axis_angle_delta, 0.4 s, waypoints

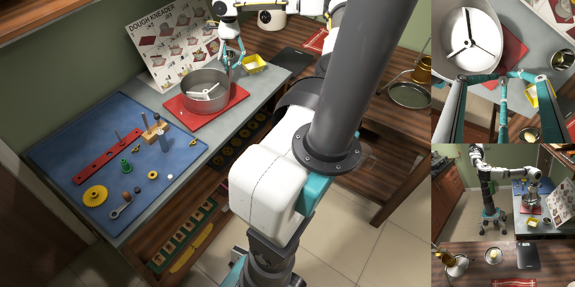R 539 -522 949, 0 0 -100, 0 -100 0, 17, tips 0 -15 198, 15 6 198, -11 9 198. Base. Camera -73 263 1677, 43 -47 -78, -77 -63 -5

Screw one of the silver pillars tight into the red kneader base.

position: 0.1 0.1 0.1; rotation: 0.01 0.00 -1.00 36.8; gripper: 1.9; thumb: 0.0 2.3 -0.9; index: -3.4 -1.3 -1.6; middle: 2.3 -2.3 -1.3
base: 0.0 0.0 0.0
